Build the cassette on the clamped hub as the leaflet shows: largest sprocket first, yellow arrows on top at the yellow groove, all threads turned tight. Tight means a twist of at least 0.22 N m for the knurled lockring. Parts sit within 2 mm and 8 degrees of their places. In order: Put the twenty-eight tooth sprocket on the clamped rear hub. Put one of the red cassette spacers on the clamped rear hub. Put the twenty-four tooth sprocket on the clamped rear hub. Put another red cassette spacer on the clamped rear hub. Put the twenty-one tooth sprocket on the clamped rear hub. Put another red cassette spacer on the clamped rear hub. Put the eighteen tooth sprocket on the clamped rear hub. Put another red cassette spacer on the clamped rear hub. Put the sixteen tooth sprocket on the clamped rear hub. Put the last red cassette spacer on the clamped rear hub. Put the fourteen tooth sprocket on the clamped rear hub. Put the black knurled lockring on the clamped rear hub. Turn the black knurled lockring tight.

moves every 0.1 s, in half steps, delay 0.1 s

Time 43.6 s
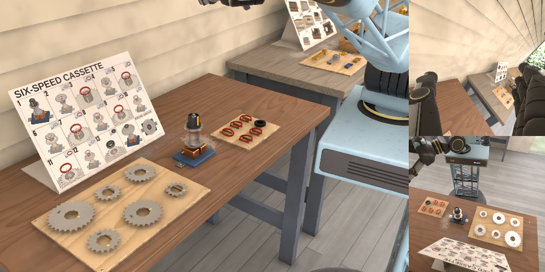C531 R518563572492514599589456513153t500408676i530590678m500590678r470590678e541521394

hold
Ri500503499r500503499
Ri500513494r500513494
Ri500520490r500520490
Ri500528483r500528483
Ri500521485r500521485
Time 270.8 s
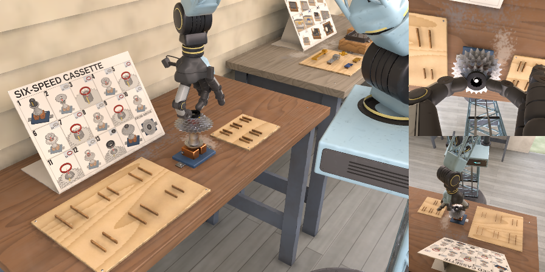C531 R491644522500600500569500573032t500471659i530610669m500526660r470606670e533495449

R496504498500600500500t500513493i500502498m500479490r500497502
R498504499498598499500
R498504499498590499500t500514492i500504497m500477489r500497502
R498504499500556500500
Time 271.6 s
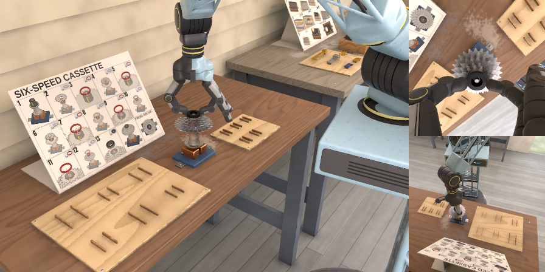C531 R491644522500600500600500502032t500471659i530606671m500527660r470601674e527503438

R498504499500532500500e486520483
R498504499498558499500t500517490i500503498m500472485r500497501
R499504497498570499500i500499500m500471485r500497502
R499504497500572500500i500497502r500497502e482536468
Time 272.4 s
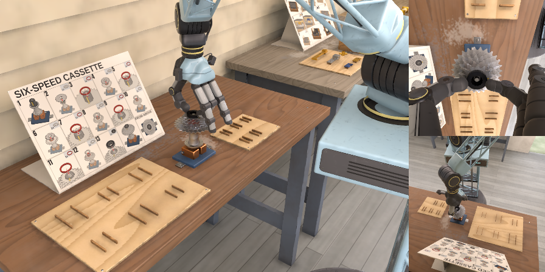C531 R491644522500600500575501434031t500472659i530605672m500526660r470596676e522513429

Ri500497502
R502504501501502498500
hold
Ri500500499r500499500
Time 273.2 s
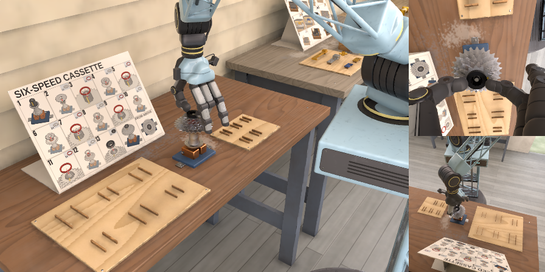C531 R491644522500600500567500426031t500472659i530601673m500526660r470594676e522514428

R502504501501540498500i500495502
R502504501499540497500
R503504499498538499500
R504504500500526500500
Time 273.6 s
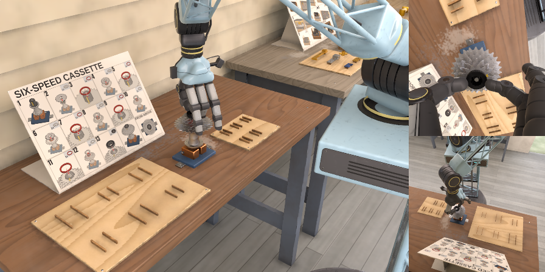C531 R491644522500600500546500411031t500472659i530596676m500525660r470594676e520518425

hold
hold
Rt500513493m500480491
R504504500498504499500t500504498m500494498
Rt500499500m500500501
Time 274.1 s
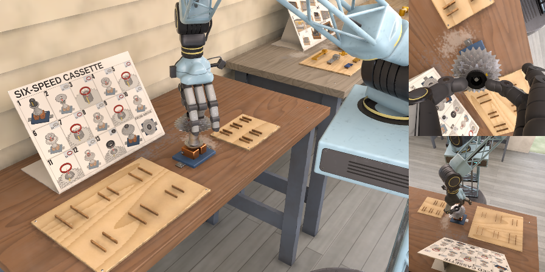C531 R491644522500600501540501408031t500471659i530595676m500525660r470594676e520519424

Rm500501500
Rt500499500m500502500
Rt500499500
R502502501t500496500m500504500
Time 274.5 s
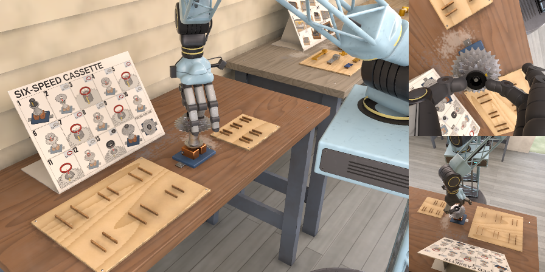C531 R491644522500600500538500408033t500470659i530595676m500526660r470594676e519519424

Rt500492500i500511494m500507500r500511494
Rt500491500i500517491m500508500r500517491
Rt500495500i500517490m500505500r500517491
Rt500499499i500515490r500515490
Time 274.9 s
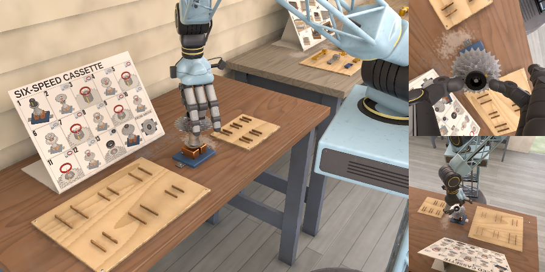C531 R491645522500600500538500408047t500463658i530608669m500533661r470607670e519519424

Ri500513490r500514490
R500496500i500510492r500511491
R500484500i500506495e505498494
R502468501501500503500t500498504m500503504r500502498e517486492
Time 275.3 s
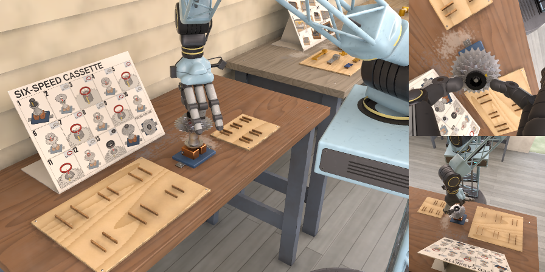C531 R491644522500600500538500408048t500463658i530622659m500534661r470622659e519519424

R507450499498500514500t500494509m500506508e540450503
R515432496496500529500t500492513m500506511r500503497e562424509
R527416493495500535500t500493513m500506511r500505496e570430492
R536410488494500537500t500496508m500505508e582428489
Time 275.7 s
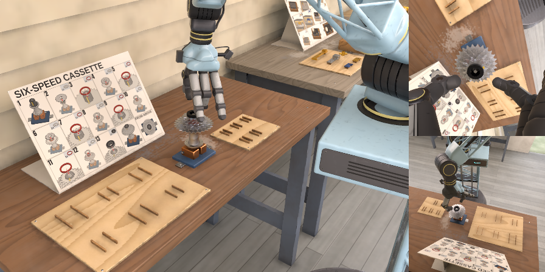C531 R493632521486599498538504408062t500456668i530624657m500541671r470621661e527511424

R541420483494500537500e596418502
R544436485494500537500e600414517
R539454487495500535500e590424530
R529470489497500531500r500502498
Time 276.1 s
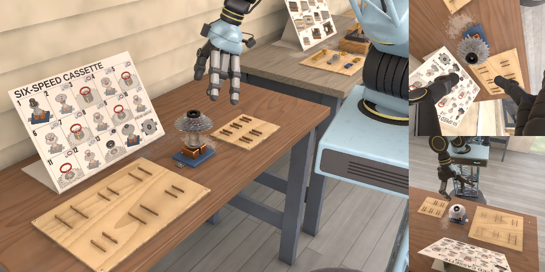C531 R501616518461592495536510407070t500452675i530624657m500545676r470624658e546494424

R515486496498500519500t500499500
Rt500499500
R498500499
hold
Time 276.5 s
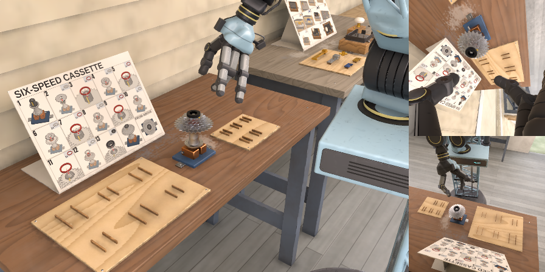C531 R503613517451587494535513407070t500452674i530624657m500545677r470623659e556486429

hold
hold
hold
hold
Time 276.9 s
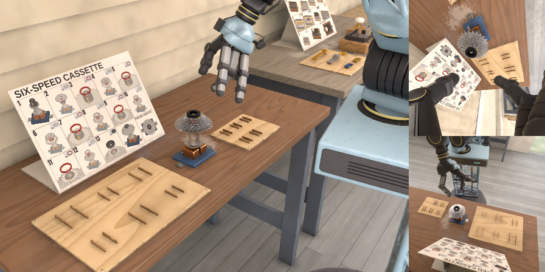C531 R503613517451587494535513407070t500452674i530624657m500545677r470623659e556486429

hold
hold
hold
hold
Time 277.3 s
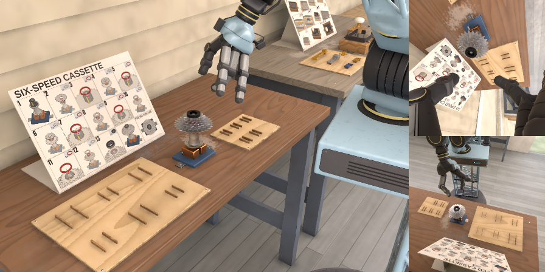C531 R503613517451587494535513407070t500452674i530624657m500545677r470623659e556486429

hold
hold
hold
hold
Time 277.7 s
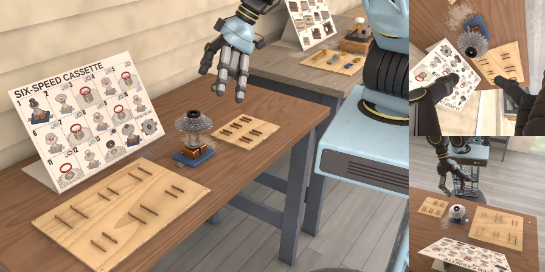C531 R503613517451587494535513407070t500452674i530624657m500545677r470623659e556486429

done
